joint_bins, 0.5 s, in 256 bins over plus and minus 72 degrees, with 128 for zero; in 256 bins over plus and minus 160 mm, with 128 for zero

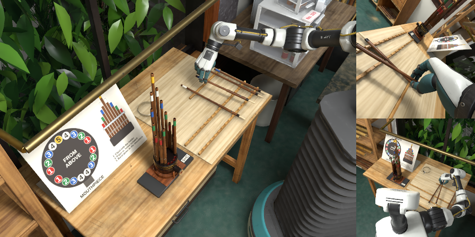R joints 20 51 76 82 -76 -67, 473 -484 101, 11 -2 -99, 61 79 6, 4, tips 15 37 124, 23 57 125, 7 56 125, -10 42 56, -22 42 51. Torso joints 360. Base. Camera 782 593 1136, -11 -64 -76, -99 17 0

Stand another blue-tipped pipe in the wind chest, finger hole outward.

128 125 148 105 112 129 0 128 128 128 128 128 128 128 128 128 128 128 128 128 128 128 128 128 128 128
